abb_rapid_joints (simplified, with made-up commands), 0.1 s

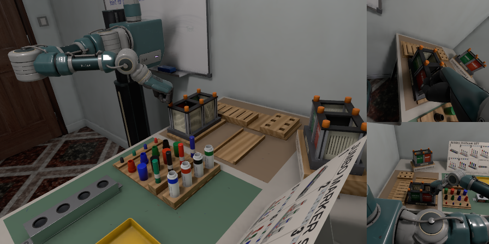R joints 92 82 -96 131 93 -49 -3, 398 -174 120, -5 6 -100, 64 77 2, 0, tips 35 65 102, 20 42 63, 6 40 63, -10 38 58, -22 38 54. Torso joints 649. Base. Camera 1055 -723 490, -64 62 -46, 72 69 -8
MoveAbsJ [92.2,82.2,-95.9,131.0,93.4,-49.2,-2.6], v10, fine, tool0;
g_MoveTo 0.0;
Set_thumb [35.0,65.0,102.2];
Set_index [20.1,41.9,63.2];
Set_middle [5.6,40.0,63.3];
Set_ring [-10.0,37.8,58.3];
Set_little [-22.1,37.7,54.4];
Set_torso [649.2];
Set_base [0.0,0.0,0.0];

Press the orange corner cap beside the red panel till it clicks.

MoveAbsJ [90.7,82.2,-97.0,130.5,92.4,-48.3,-3.0], v80, fine, tool0;
Set_thumb [34.6,65.1,102.1];
Set_index [20.3,41.3,63.9];
Set_middle [5.7,40.4,63.9];
Set_ring [-10.1,37.3,58.8];
Set_little [-21.9,37.8,54.4];
Set_base [0.1,0.0,0.0];
